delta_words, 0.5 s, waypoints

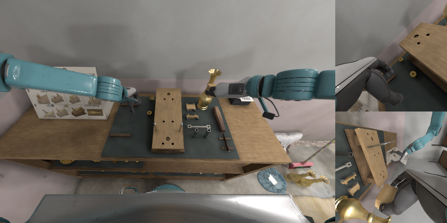R 198 315 349, 1 67 74, -100 0 2, 35, tips 15 11 124, 15 79 125, 6 44 63. L -167 426 369, 0 100 0, -1 0 -100, 60, tips 15 -9 124, 24 -84 125, 6 -84 125. Base. Head 0 52. Camera 579, 0 79 61, 100 0 0

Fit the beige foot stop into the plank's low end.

R left 101 up 6 near 77 tipnear 34 tipleft 1 close 15t501517498i501484498m500500500 L near 1 close 1t500500500i500500500m500500500 B500500500
